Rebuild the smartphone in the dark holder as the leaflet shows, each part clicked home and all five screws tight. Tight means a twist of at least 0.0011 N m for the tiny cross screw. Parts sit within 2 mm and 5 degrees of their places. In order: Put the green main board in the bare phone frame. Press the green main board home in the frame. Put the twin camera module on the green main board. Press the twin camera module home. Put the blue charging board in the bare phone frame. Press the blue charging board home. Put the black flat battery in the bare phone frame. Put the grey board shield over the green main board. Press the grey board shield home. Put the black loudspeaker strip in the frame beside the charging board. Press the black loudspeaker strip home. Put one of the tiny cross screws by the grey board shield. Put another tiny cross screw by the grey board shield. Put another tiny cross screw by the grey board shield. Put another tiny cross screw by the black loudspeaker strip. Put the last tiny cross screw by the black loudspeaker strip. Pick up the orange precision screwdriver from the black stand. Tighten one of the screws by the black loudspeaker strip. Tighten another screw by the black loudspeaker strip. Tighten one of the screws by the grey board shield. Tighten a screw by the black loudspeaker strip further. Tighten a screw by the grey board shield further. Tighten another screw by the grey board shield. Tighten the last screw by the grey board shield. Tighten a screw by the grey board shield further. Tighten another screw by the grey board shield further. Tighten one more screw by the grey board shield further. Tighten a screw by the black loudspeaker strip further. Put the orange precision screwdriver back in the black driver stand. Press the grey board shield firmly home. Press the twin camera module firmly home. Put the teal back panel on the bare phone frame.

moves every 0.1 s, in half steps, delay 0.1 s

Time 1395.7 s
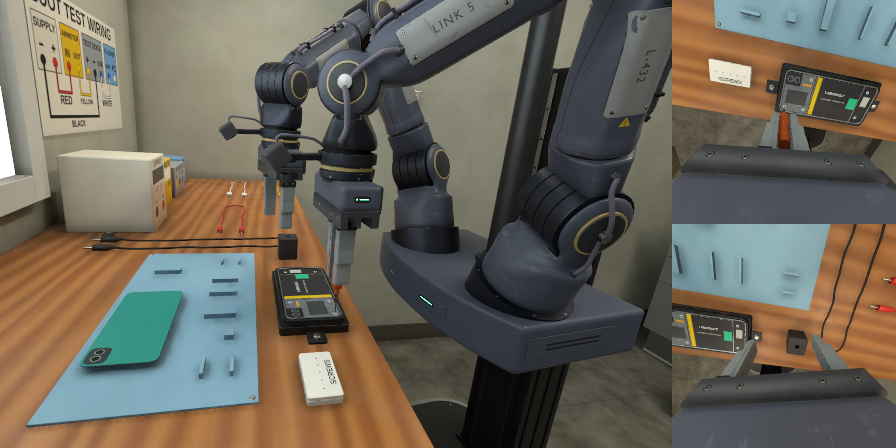C516 R476542411500600501454499589080e514445468 L504545359500600500485500599014e569444345

hold
hold
L503496503
L503494503500492500500
L501494501500452500500
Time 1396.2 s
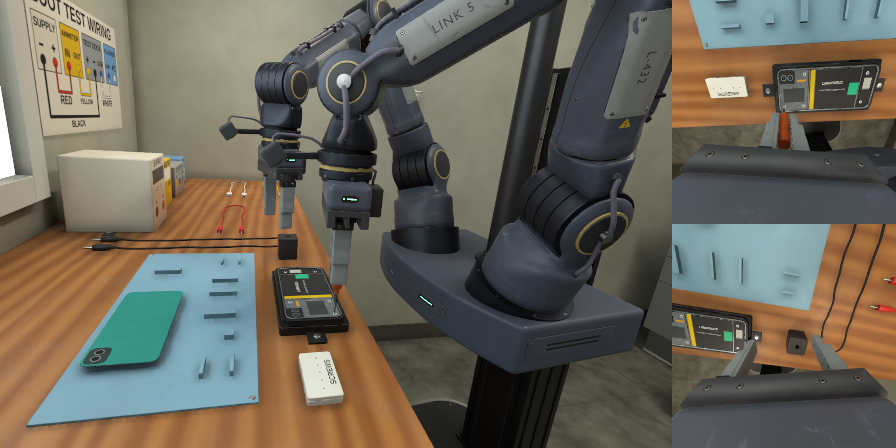C516 R476542411500600501454499589080e514445468 L504545359500600500490500600014e569444346

L503496500500406500500
L501496501500380500500
L501498501499372501500
L501498501499372501500
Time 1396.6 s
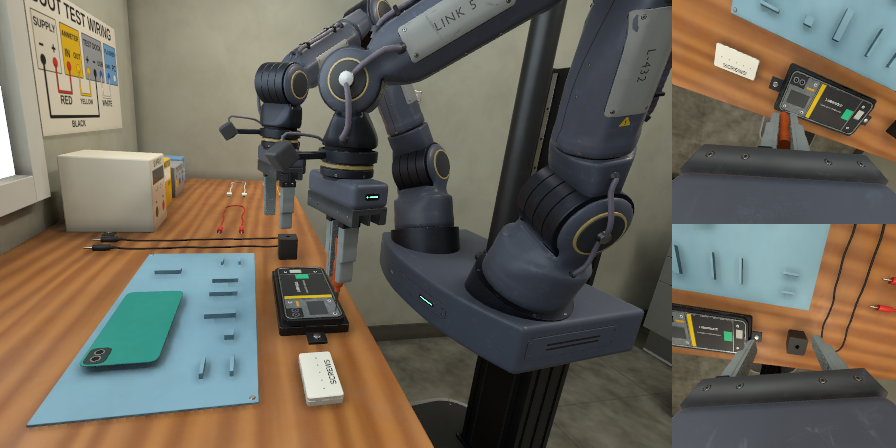C516 R476542411500600501454499589080e514445468 L504545359500600500432500574014e569443348

L501498501500374500500
L501498501500374500500
L500500500500374500500e495494523
L501500501500372500500
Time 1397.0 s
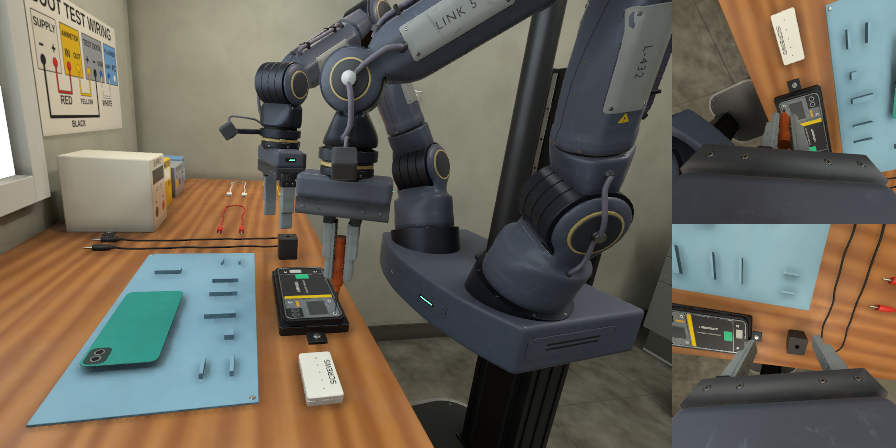C516 R476542411500600501454499589080e514446468 L504545359500600500400500492014e569442351

L501498501500376500500
L501498501500376500500
L501498501500372500500
L500498500500374500500
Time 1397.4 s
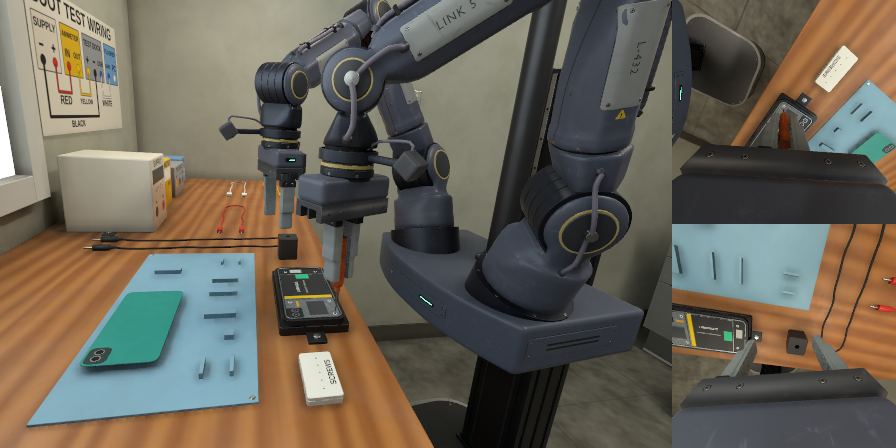C516 R476542411500600501454499589080e514446468 L504545359500600500443500418014e569441355

L500498500500374500500
L501500501500374500500
L501500501500374500500
L503498500500372500500
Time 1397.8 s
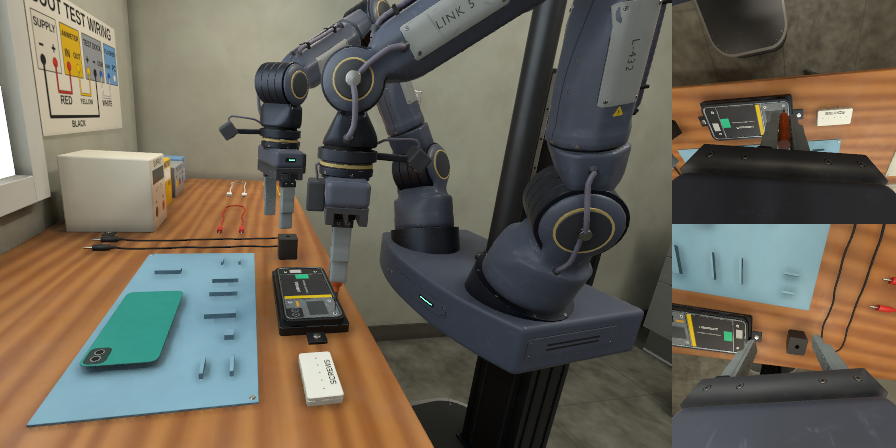C516 R476542411500600501454499589080e514446468 L504545359500600500528500404014e568440358

L503498500500374500500
L503498500500372500500e493496530
L501500501500374500500
L501498501500374500500
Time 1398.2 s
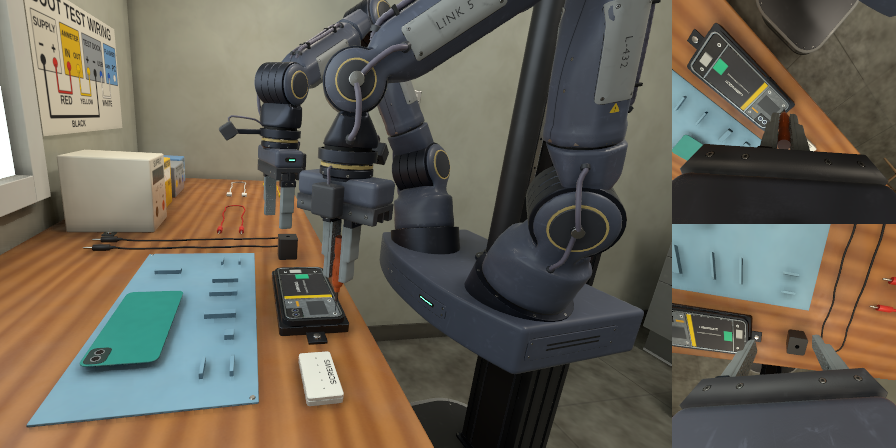C516 R476542411500600501454499589080e514446468 L504545359500600500593500462014e567439364

L501498501500374500500
L503498500500374500500
L501500501499374501500
L501500501499372501500
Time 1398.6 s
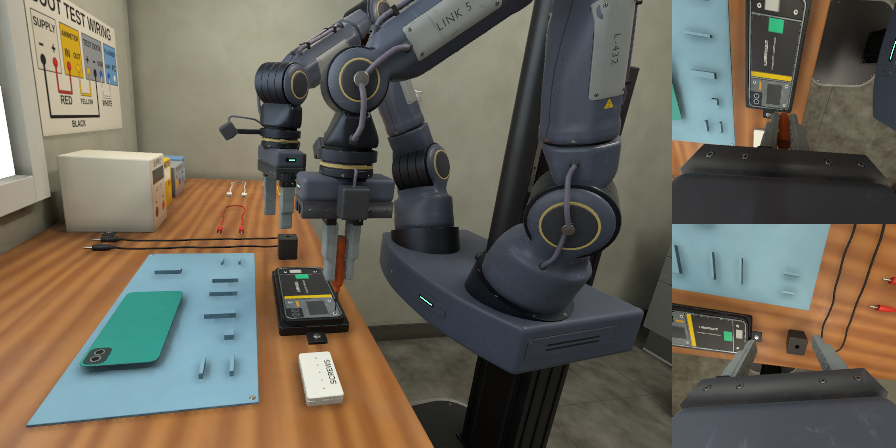C516 R476542411500600501454499589080e514446468 L504545359500600500587500548014e566439370

L501498501500374500500
L503498500500376500500e483502555
L501498501500382500500
L503498503500424500500e484506551
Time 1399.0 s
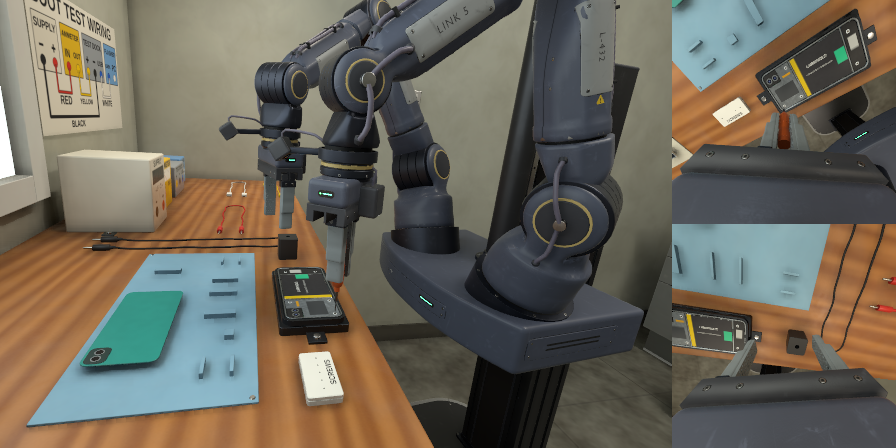C516 R476542411500600501454499589080e514445468 L504545359500600500517500599014e563439381

L501498501500470500500
hold
hold
L503502500
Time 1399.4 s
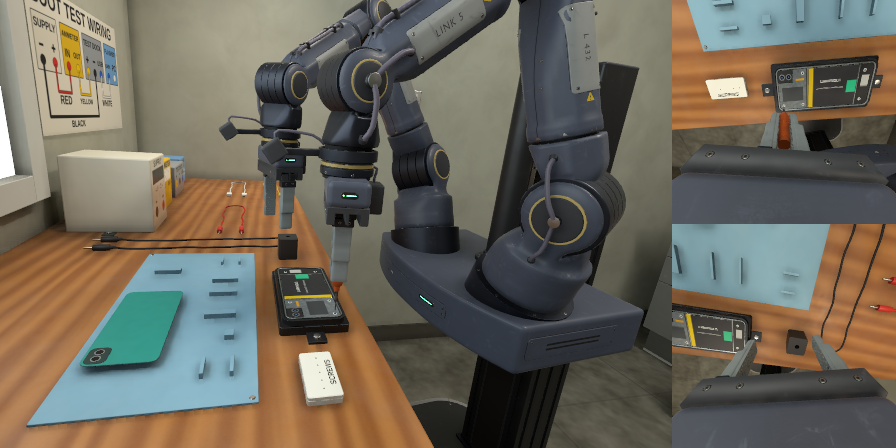C516 R476542411500600501454499589080e514445468 L504545359500600500494500600014e562439385

L503506500500508500500e492504509
L503506500500550500500e496502496
L501502501500596500500
L503502500500620500500e514494439
